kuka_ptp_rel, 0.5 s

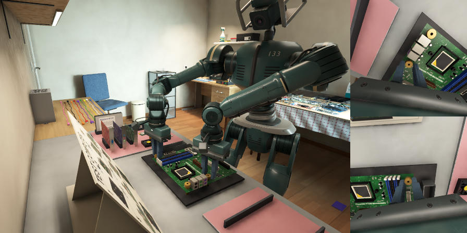R joints 62 38 -71 86 -112 90 51, 507 -207 56, 0 0 -100, -12 -99 0, 18. L joints 96 7 -123 78 -76 60 68, 486 19 57, -1 0 -100, 6 -100 0, 23. Torso joints 414. Base. Camera 1000 319 443, -71 -63 -31, -66 75 1

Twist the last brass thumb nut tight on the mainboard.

R: GRIP(9.8)
L: PTP_REL {A1 -0.37, A2 0.16, A3 0.61, A4 0.05, A5 -0.89, A6 0.45, A7 2.08}
L: GRIP(9.2)
